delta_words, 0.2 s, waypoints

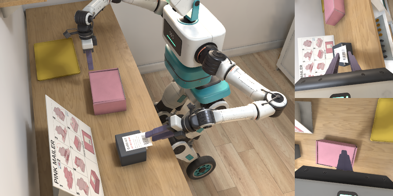R -266 1037 1218, 3 99 -10, -22 11 97, 0. L 28 1104 847, -79 60 13, 61 77 18, 36. Base. Camera 1199, 1 72 70, 100 -1 0

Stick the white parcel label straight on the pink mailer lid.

L left 13 down 10 away 1 tipaway 0 B500500500
